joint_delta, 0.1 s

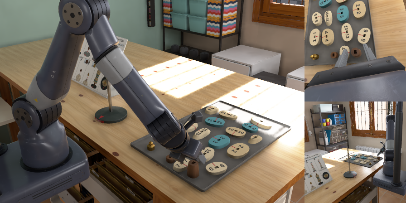R joints 64 40 99 60 46 -120, 382 -346 76, 64 10 -76, 17 -99 1, 49. Torso joints 589. Base. Camera -228 -888 647, 58 69 -43, 76 -65 -3

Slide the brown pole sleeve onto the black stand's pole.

R500505500501498497500 B500500500
